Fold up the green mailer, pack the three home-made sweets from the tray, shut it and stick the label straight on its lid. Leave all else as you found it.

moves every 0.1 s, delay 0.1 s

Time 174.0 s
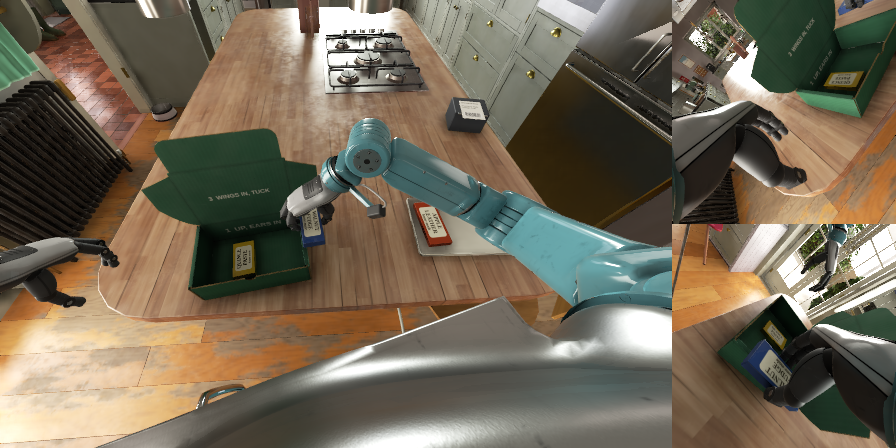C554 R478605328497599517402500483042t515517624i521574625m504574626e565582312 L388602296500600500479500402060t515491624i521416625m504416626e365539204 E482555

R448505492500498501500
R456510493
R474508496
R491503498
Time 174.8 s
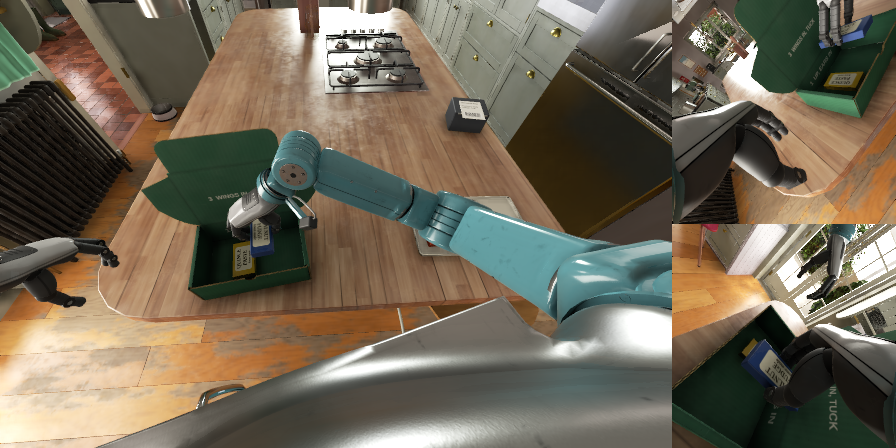C554 R457608325496599517402500481042t515517624i521574625m504574626e548582312 L388602296500600500479500402060t515491624i521416625m504416626e365539204 E482555

R500535501
R501544500
R501541500
R501532499t501511498i499494499m501496498
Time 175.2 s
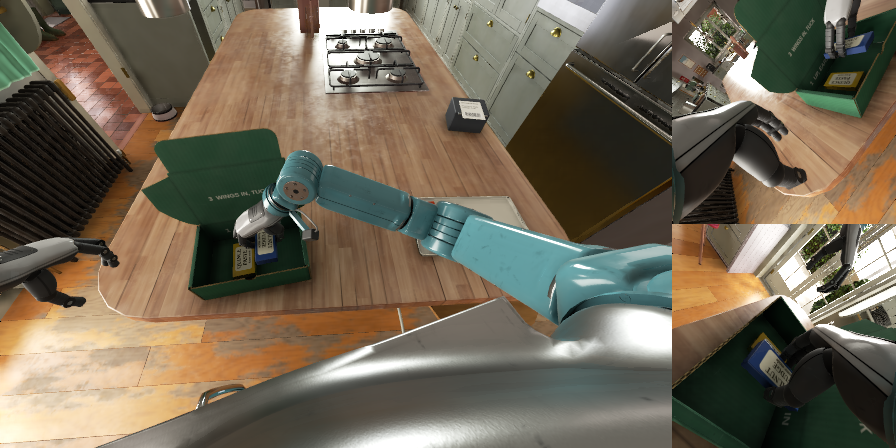C554 R457620325496599516402500481042t515517624i521574625m504574626e550586309 L388602296500600500479500402060t515491624i521416625m504416626e365539204 E482555

R500520499
R500513500
R500512500
R500507500
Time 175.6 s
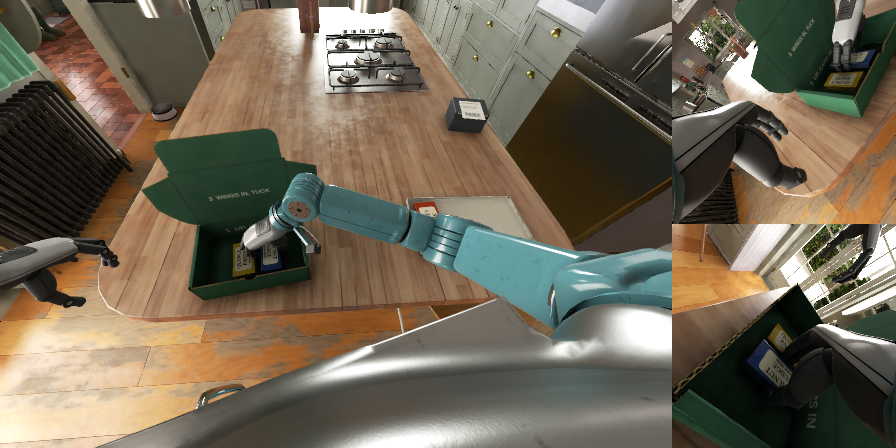C554 R457631325496599517402500481042t516517624i521574625m504574625e551590305 L388602296500600500479500402060t515491624i521416625m504416626e365539204 E482555

hold
R500503500500500499500
hold
Rm500498500
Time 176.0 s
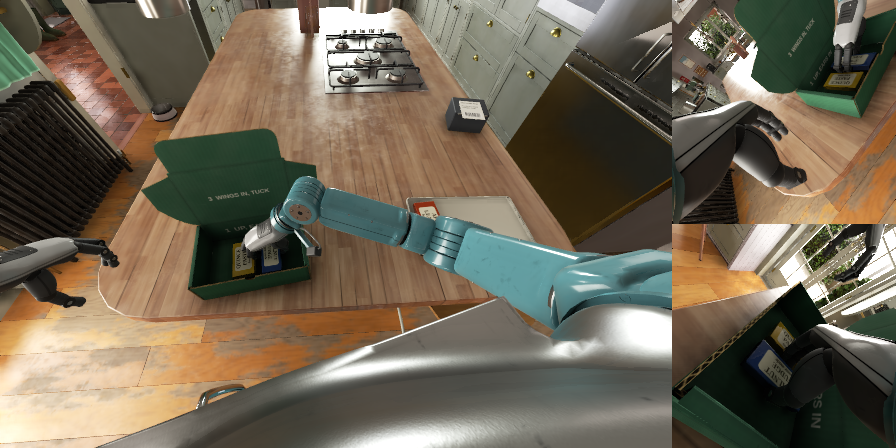C554 R457631325496598517402499481042t516517624i521574625m504573624e551590305 L388602296500600500479500402060t515491624i521416625m504416626e365539204 E482555

R500500500500500500500
hold
hold
hold
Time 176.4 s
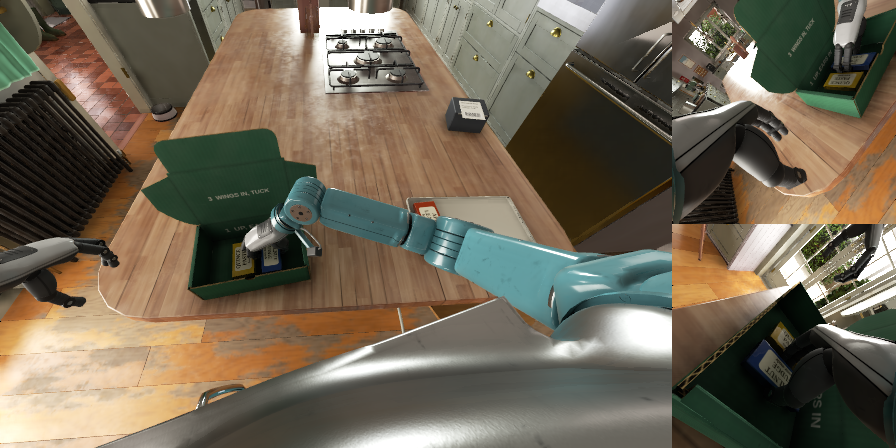C554 R457631325495598517402499481042t516517624i520574625m504574625e551590305 L388602296500600500479500402060t515491624i521416625m504416626e365539204 E482555

R500500500500500500500
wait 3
Rt500508499i500495499
Rt500502500i500499500m500499500
Rt500499500i500501500m500501500
Rt500499500i500501500m500502500
Rt500499500i500502500m500503500
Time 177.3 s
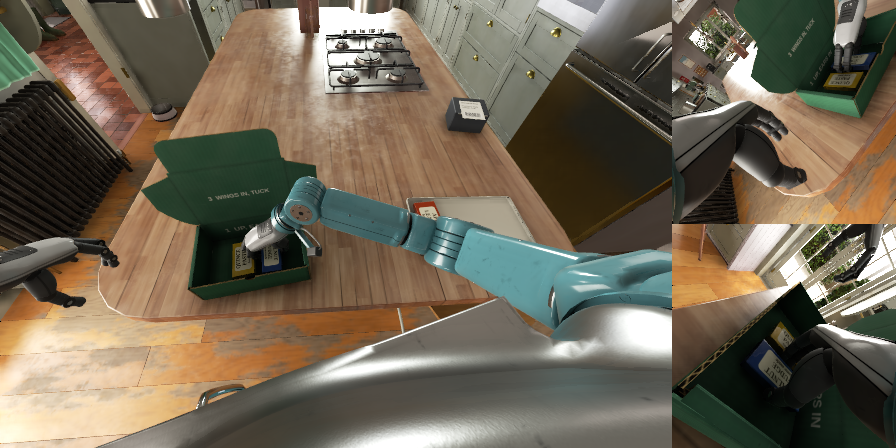C554 R457631325495598517402498481045t516515624i521575626m504575625e551590305 L388602296500600500479500402060t515491624i521416625m504416626e365539204 E482555

Rt500498500i500503500m500503500
Rt500497500i500503500m500504500
Rm500504500
Rt500499500m500504500
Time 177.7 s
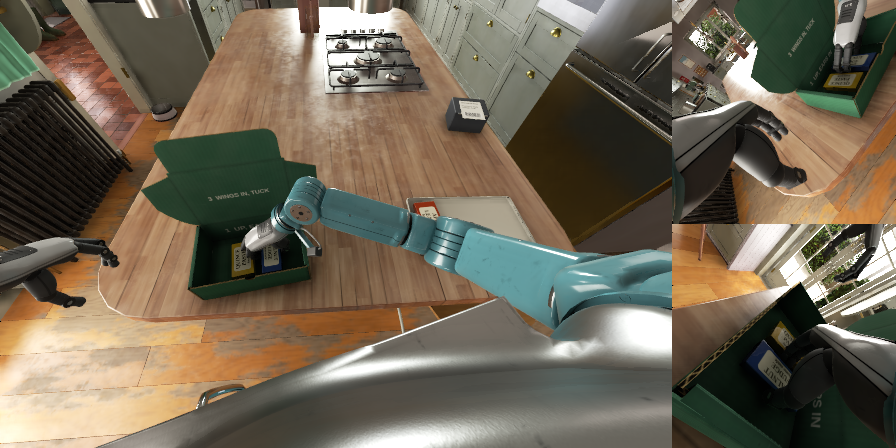C554 R457631325495598517402498481051t516513624i521578626m504578625e551590305 L388602296500600500479500402060t515491624i521416625m504416626e365539204 E482555

Rm500504500
R500499500
R500494500500500498500
R500487500
R499473500i500502500m500499501
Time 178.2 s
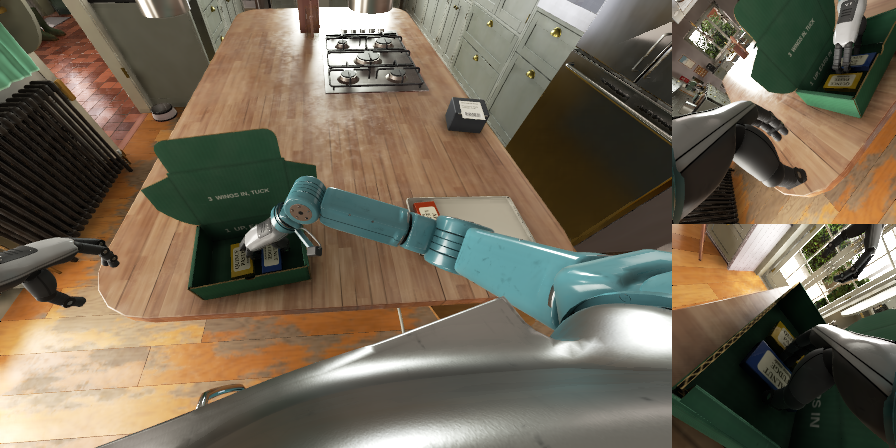C554 R457630325496598517402499481053t516512624i521578626m504581625e551590306 L388602296500600500479500402060t515491624i521416625m504416626e365539204 E482555

R500462500
R500456500
R505459501t499497500i500504500m500503500
R525473504499501500500t499492500i500509500m500509500
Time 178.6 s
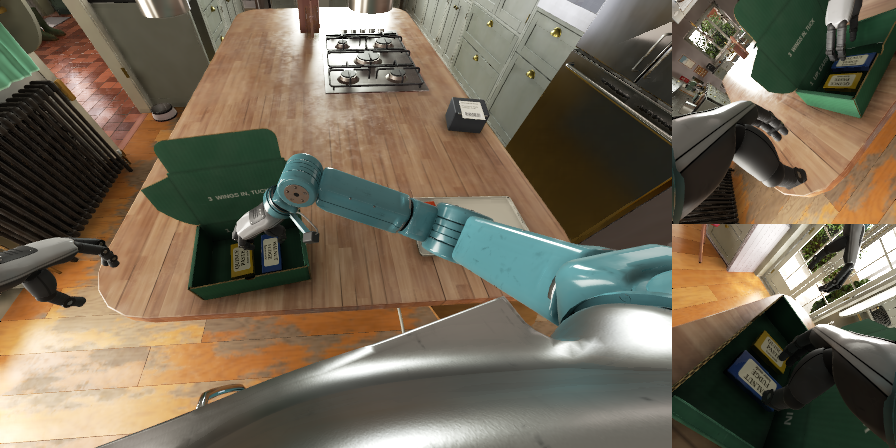C554 R457616325497598517402500481053t516512624i521580626m504581626e550585310 L388602296500600500479500402060t515491624i521416625m504416626e365539204 E482555

R546488508t500490500i500510500m500510500
R556496509500501500500
R557496508500501500500t500496500
R556496508
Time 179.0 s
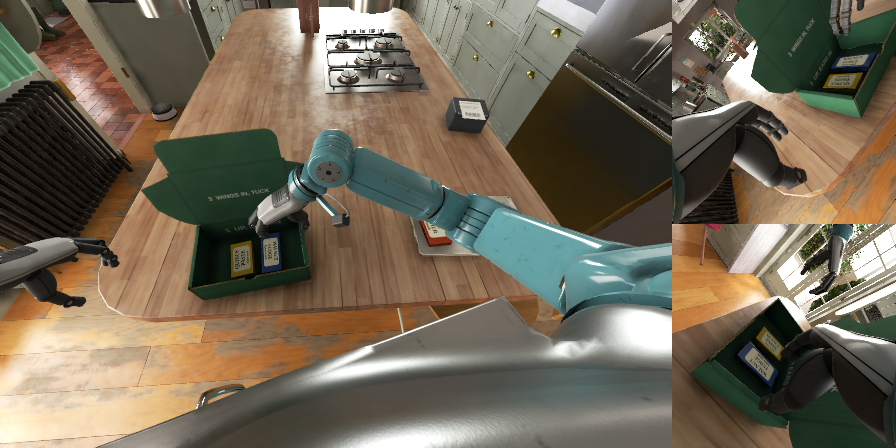C554 R476608328496598517402500482073t515503624i521590626m504591626e569583310 L388602296500600500479500402060t515491624i521416625m504416626e365539204 E482555

R556496509499502499500
R556496510
R556496510
R556497511500501500500
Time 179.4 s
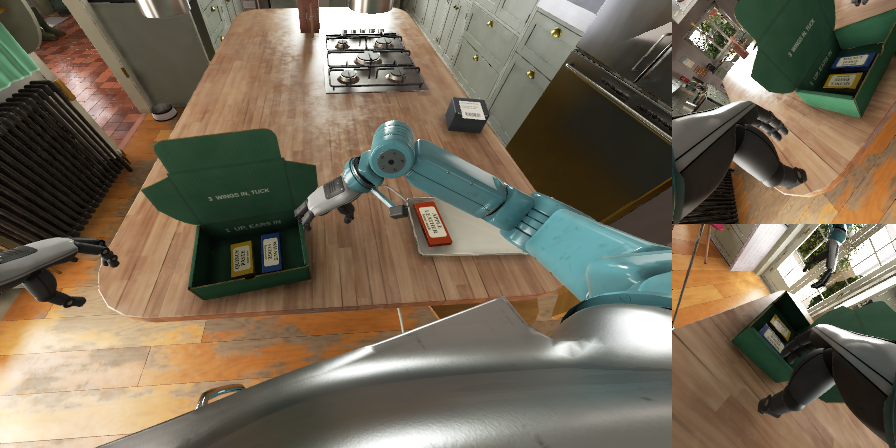C554 R499607331497599517401500484074t515502624i521591626m504591626e591577305 L388602296500600500479500402060t515491624i521416625m504416626e365539204 E482555

R556498512500502500500
R555499514
R555499515500501499500
R555499516500501499500
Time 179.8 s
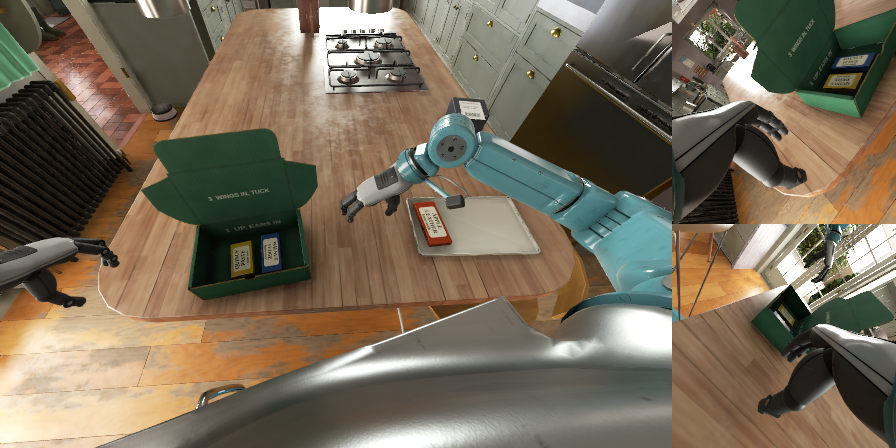C554 R523606336497598517401499486074t515502624i521591626m504591626e609566296 L388602296500600500479500402060t515491624i521416625m504416626e365539204 E482555

R555500517500502499500
R554500517
R554500516500501500500
R554502516500501500500
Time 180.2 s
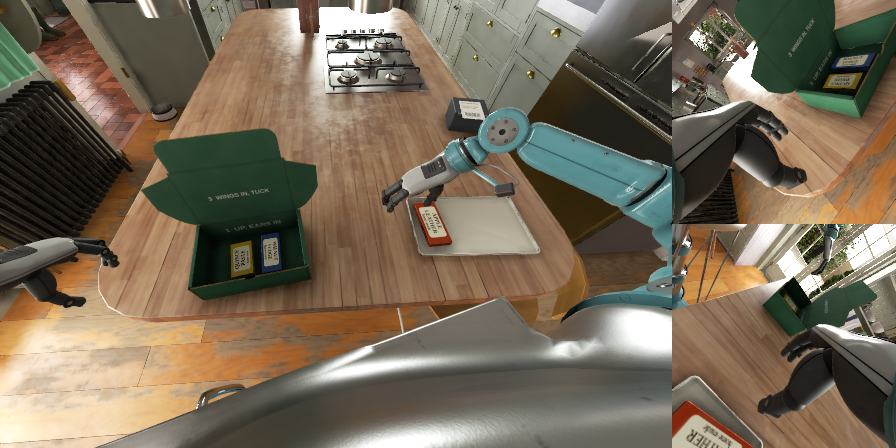C554 R546605343498598517401500488074t515502624i521591626m504591626e619553288 L388602296500600500479500402060t515491624i521416625m504416626e365539204 E482555

R549510515500502500500
R533528510
R516541505500501499500
R505530501
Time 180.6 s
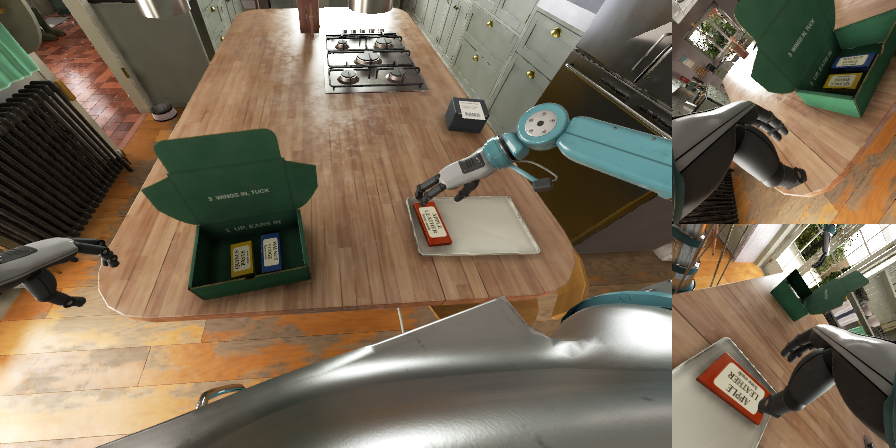C554 R563613348498599517401499490074t515502624i521591626m504591626e621552285 L388602296500600500479500402060t515491624i521416625m504416626e365539204 E482555

R501511500
hold
hold
R500503500t500501500
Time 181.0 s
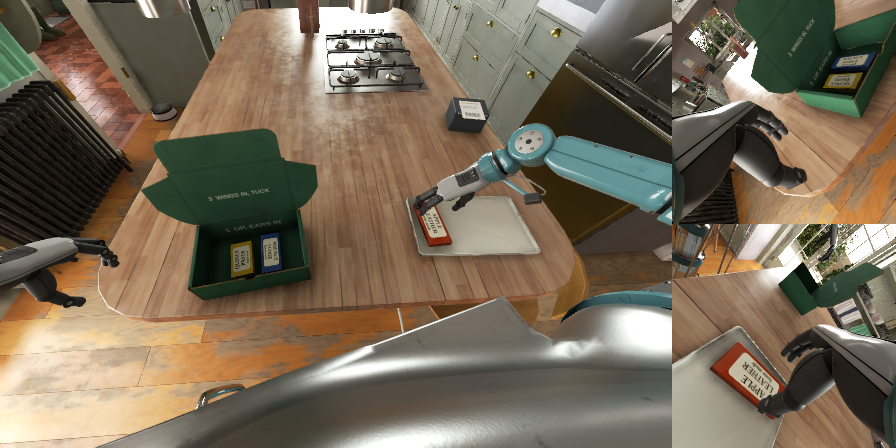C554 R564618348498599517400500490074t515502624i521591626m504591626e621553285 L388602296500600500479500402060t515491624i521416625m504416626e365539204 E482555

R501515500t500502500i500499500m500499500
R502527499500499500500t500506500i500497500m500498499
R501527499t500501500i501500500m500499500
R501520500t500505500i500497500m500498500
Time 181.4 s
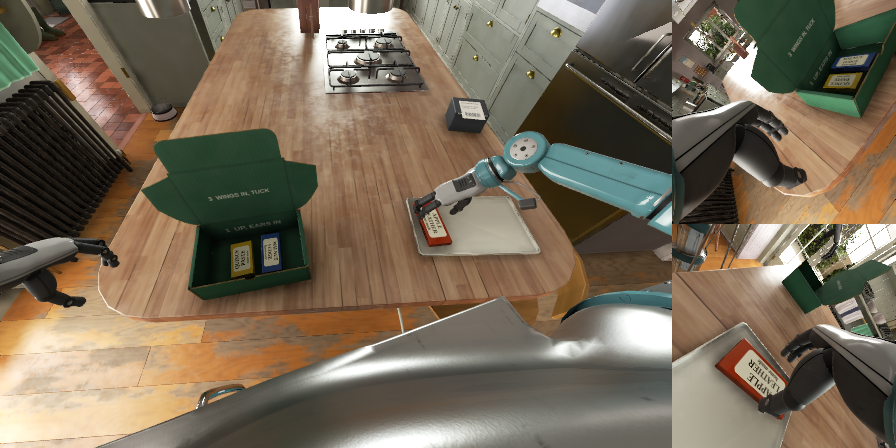C554 R564625348498599517401500489069t515505624i521589626m504590625e619559285 L388602296500600500479500402060t515491624i521416625m504416626e365539204 E482555

R500515500t500499500i500499500m500499500
R500513500
R500508500i500501500
hold
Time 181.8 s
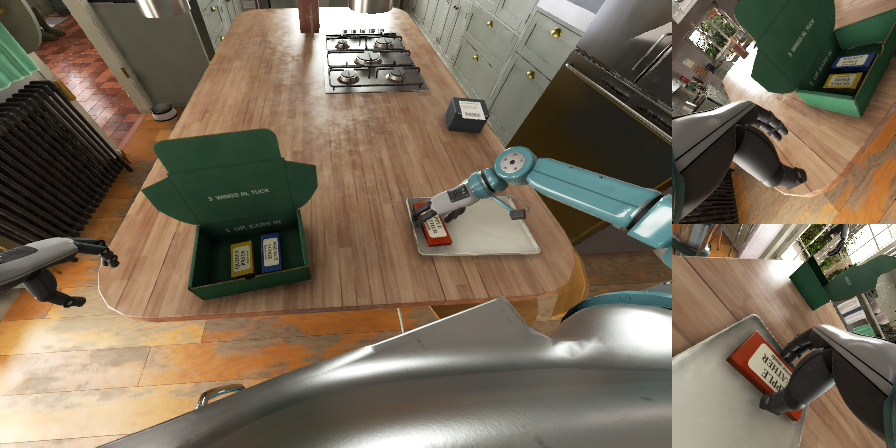C554 R564632348498599517401500489068t515505624i521588626m504588625e618562285 L388602296500600500479500402060t515491624i521416625m504416626e365539204 E482555

hold
Rt500503500i500498500m500497500
Rt500505500i500496500m500495500
Ri500496500m500495500
Rt500504500i500496500m500495500
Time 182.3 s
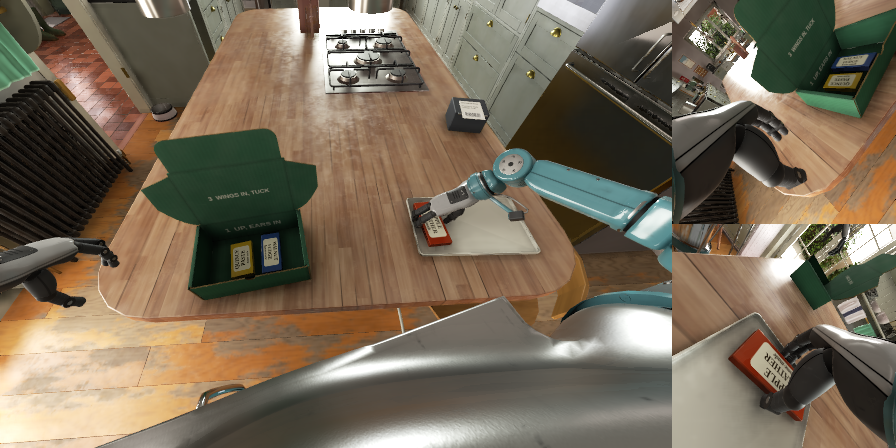C554 R564632348498598517401500489061t515509624i521586626m504584625e618562285 L388602296500600500479500402060t515491624i521416625m504416626e365539204 E482555

Rt500504500i500495500m500495500
Rt500499500m500500501
Rt500499500i500495500m500501500
Rt500502500i500499500m500499500
Rt500508500i500498500m500497499
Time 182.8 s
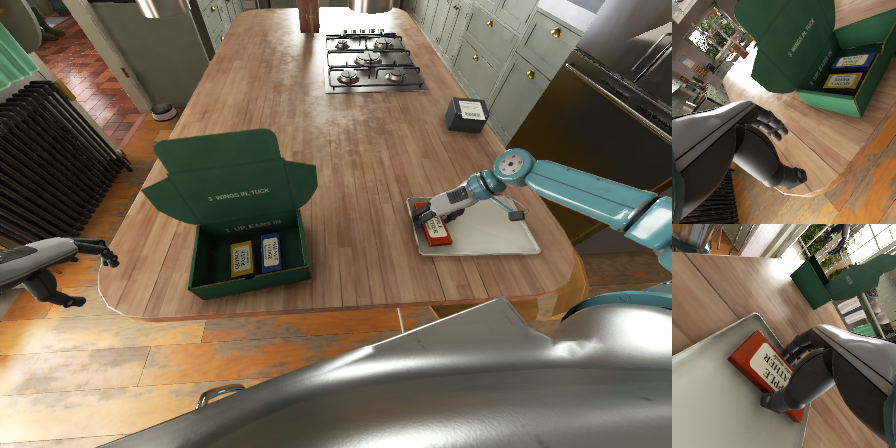C554 R564632348498598517401500489059t515508624i521582626m504583626e618562285 L388602296500600500479500402060t515491624i521416625m504416626e365539204 E482555

Rt500512499i500496499m500496499
Rt501512499i500494499
Ri500493499m500495499
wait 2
R500488500t500511499i500493500
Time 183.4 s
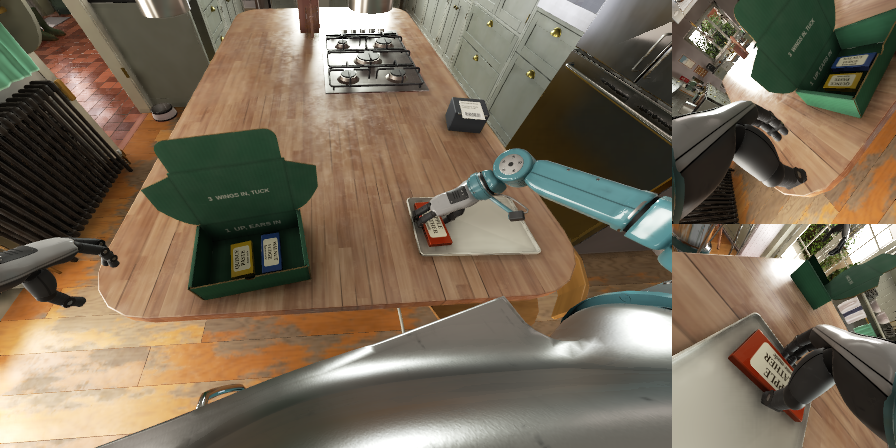C554 R564632348498598517401500489056t516511624i521581625m504582625e618562285 L388602296500600500479500402060t515491624i521416625m504416626e365539204 E482555

R500474500500501500500
R499459500500506500500
R497452499500512500500
R487452496500515500500
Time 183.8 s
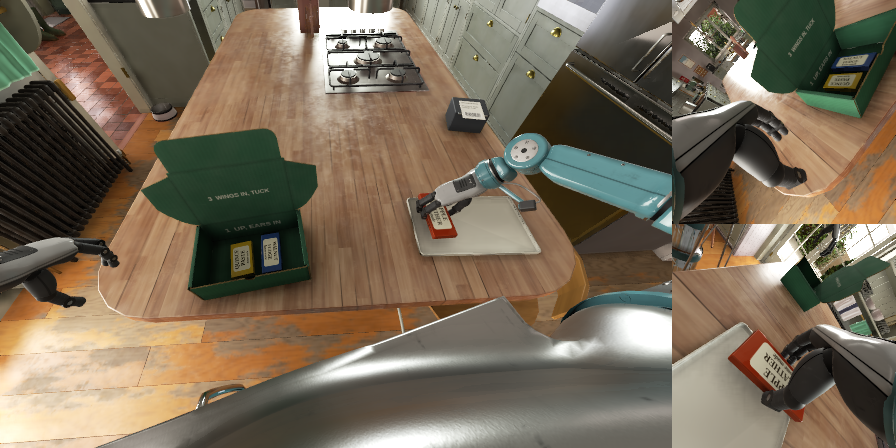C554 R564617348500598518400501498056t516511624i521581625m504582625e622550284 L388602296500600500479500402060t515491624i521416625m504416626e365539204 E482555

R474460493500515500500
R461476489499515500500
R452491486499515501500
R447499485500516501500
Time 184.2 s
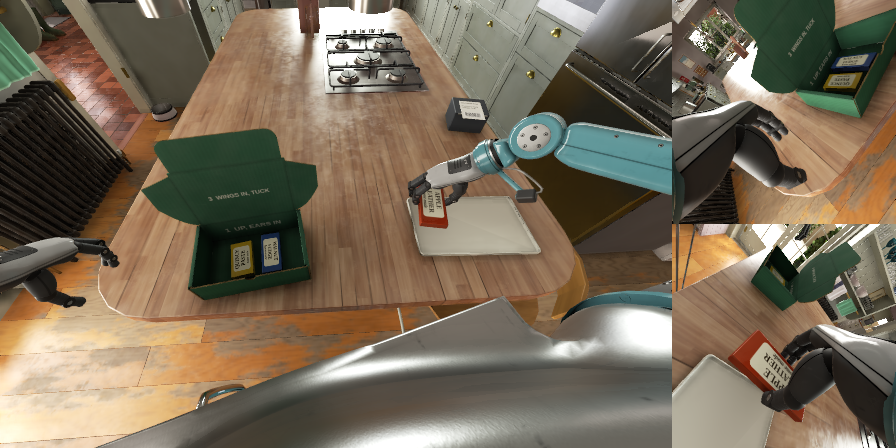C554 R552606345504599517401501517056t515511624i521581625m504582625e623544284 L388602296500600500479500402060t515491624i521416625m504416626e365539204 E482555

R446500485500516501500
R446499485500516501500
R447499486500516500500
R448500486501516500500
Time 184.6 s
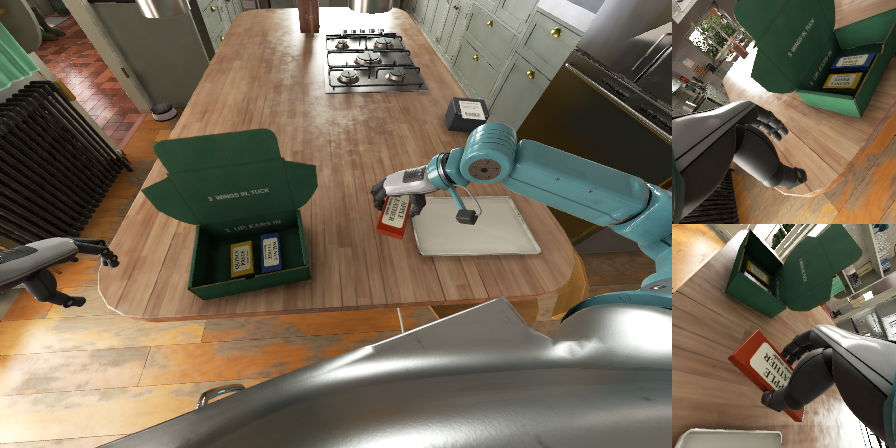C554 R527606337508599515409501541056t515511624i521581625m504582625e611568292 L388602296500600500479500402060t515491624i521416625m504416626e365539204 E482555

R447500487501516500500
R447500487500516500500
R446499488500515500500
R446499490500515500500
